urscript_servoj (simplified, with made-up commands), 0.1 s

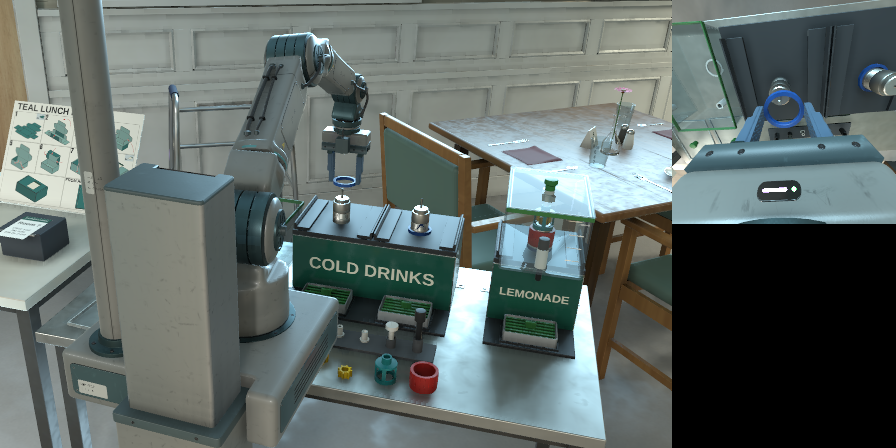R joints -8 55 -11 63 10 63 -6, 718 28 990, 0 0 -100, 4 -100 0, 57. Torso joints 597. Base. Camera -857 -427 1620, 87 26 -42, 30 -95 3
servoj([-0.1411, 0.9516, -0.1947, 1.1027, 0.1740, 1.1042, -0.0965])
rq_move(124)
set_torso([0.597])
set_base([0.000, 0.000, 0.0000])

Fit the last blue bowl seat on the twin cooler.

servoj([-0.1369, 0.9946, -0.1833, 1.0796, 0.1842, 1.0818, -0.0940])
rq_move(147)
set_base([0.000, 0.000, -0.0004])
